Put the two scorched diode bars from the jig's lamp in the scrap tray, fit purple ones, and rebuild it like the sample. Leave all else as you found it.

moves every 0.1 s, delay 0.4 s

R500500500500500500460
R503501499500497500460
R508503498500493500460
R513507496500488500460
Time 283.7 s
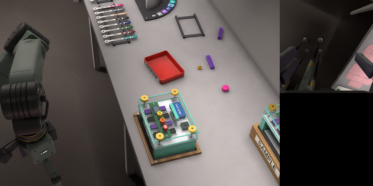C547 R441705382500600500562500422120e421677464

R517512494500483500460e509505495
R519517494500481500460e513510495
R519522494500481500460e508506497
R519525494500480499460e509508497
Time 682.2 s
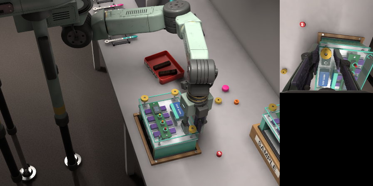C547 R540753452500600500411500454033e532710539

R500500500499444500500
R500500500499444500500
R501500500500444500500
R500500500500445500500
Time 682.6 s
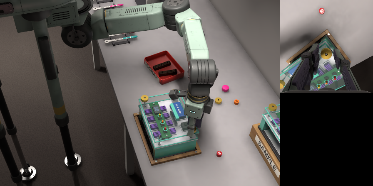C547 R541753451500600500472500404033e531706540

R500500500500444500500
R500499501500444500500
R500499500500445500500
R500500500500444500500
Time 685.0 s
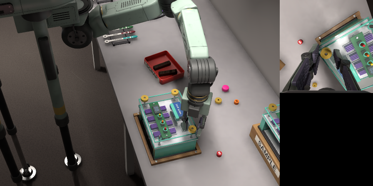C547 R540752452500600500404500528033e527693541

hold
hold
hold
hold
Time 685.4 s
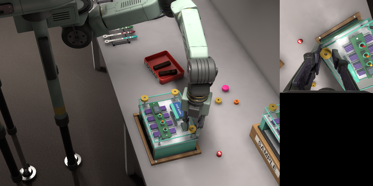C547 R540752452500600500404500527024e527693541

R500500500500500500490
R500500500500504500500
R500501500500523500500
R500501500500543500500
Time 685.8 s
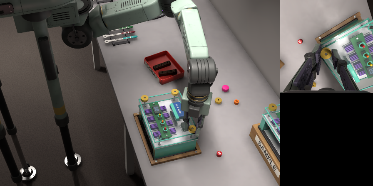C547 R540752452500600500404500527023e527693541

R500501500500553500500
R500500500500555500500
R500501500500555500500
R500501500500556500500e505515499
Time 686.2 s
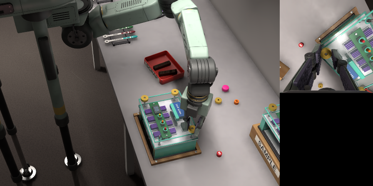C547 R540752452500600500413500548023e527694541

R500501500500556500500
R500501500500555500500
R500501500500556500500
R500500500500556500500
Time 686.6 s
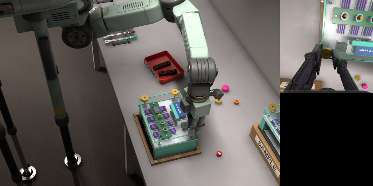C547 R541752452500600500475500597023e529698541

R500500500500555500500
R500501500500555500500
R500501500500556500500
R500501500500556500500
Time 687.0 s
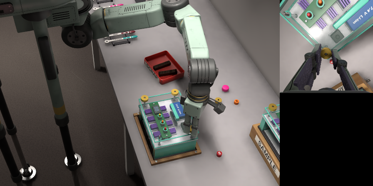C547 R541752452500600500555500584023e530703541

R500501500500556500500
R500500500500556500500e499497500
R500500500500556500500
R500501500500556500500
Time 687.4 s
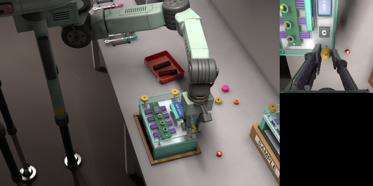C547 R541753452500600500598500518023e531707540

R500501500500556500500
R500501500500555500500
R500501500500555500500e499493501
R500501500500557500500
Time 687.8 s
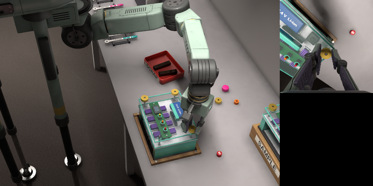C547 R541753451500600500580500439023e531707540

R500501500500556500500
R500501500500557500500
R499501500500556500500
R499501500500557500500
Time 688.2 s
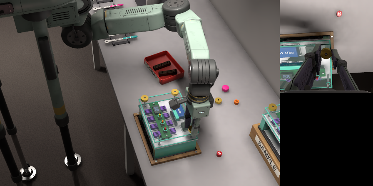C547 R541753451500600500511500401023e531708540

R500500500500558500500
R500500500500553500500
R500500499500534500500
hold
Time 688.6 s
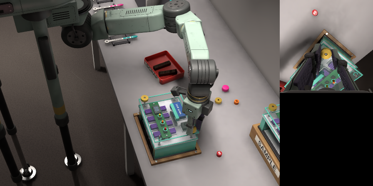C547 R540753451500600500435500424024e532709539

hold
hold
hold
hold
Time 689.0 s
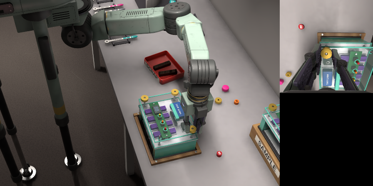C547 R540753452500600501403500474023e532711539

hold
R500500499499501500510
hold
hold
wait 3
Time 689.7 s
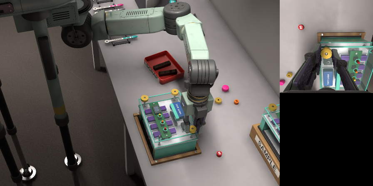C547 R540753452500600501403500475023e532711539

R500500500500489500500
R500500500500470500500
R500500500500456500500e498488502
R500500500500451500500e496479503
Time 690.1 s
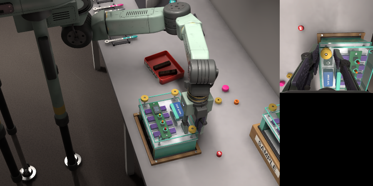C547 R540753451500600500403500476033e532711539

R500500500500451500500
R500500500500451500500
R501500500500451500500
R501499500500450500500
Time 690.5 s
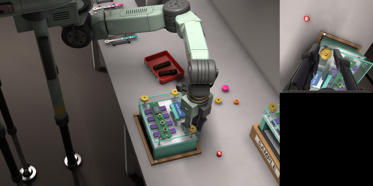C547 R540753451500600500425500434033e532709540

R500499500500450500500
R500500500500451500500
R500500500500451500500e499496501
R500500500500450500500
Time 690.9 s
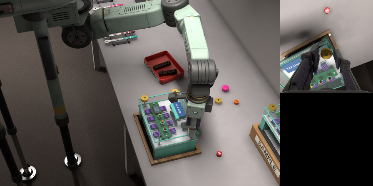C547 R541753451500600500489500401033e530703540

R500500500500451500500
R500500500500450500500
R500496500500458500500
R500490500500474500500
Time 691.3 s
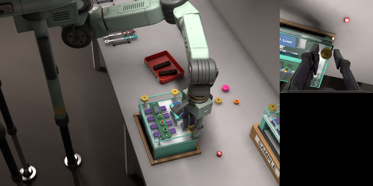C547 R541753451500600500558500418033e529700541

R501483502500483500503
R502477504500484500500
R507481511500482500500
R514491522500481500500
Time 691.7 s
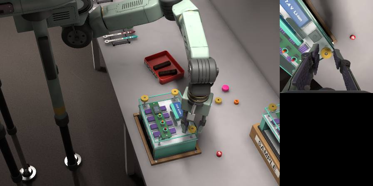C547 R541752451500600500595500469033e528696541

R520502534500481500500
R524509541500480500500e502511535
R525515542500480500500e503519536
R525520541500481500500e501517534
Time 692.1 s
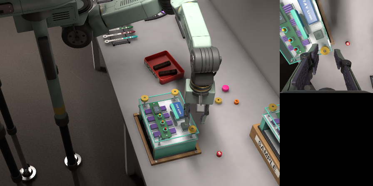C547 R543744455500600500600500495036e526691542

R525525541500481500500
R523527539500481500500
R523529538501481500500
R523528538501481500500
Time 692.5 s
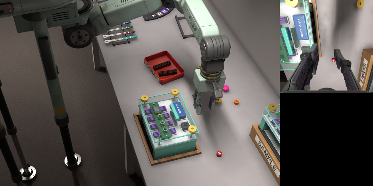C547 R553748472500600499597500524036e527694556

R523525539500481500500
R523522539500481500500
R519517533500482500500
R513511521500486499500
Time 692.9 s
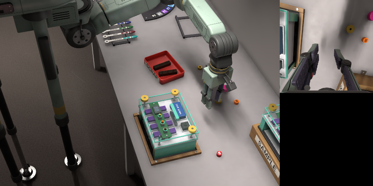C547 R563760489500600500586500550036e526700570

R508506512501490499500
R503502505
R500500501500499500500
hold
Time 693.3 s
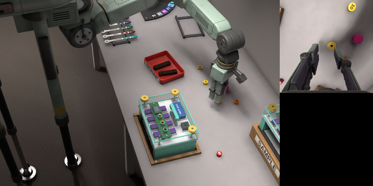C547 R572769504500600499569501572036e523704579

hold
R500506500
R500513501
R500518501
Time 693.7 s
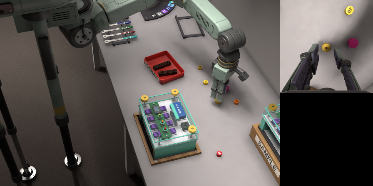C547 R573770506500600500565500576036e523704581

R500518500
R499514499
R500509500
R500504500
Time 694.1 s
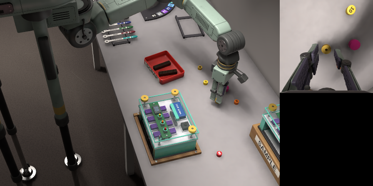C547 R573773506500600500565500576036e523705581

hold
R500500500
R500500500500500500481
hold
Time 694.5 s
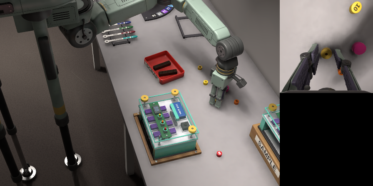C547 R573779506500600500565500576036e523708581

hold
hold
hold
hold
hold
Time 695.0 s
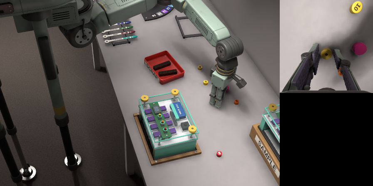C547 R573779506500600500565500576030e523708581

R500500500500500500490
hold
hold
hold
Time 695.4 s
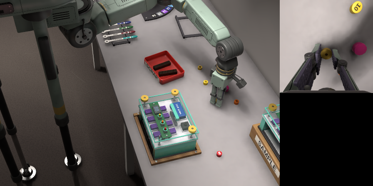C547 R573779506500600500565500576024e523708581

hold
R500493500500496500500
R500484500500490500500
R497471497500486500500
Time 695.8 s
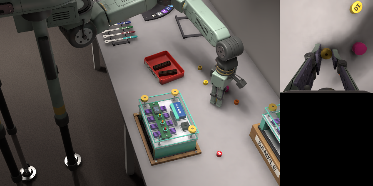C547 R573779506500600500565500576023e523708581

R492462491500483500500
R485457484500482500500
R479458478500481500500
R476461476501481501500e500484487
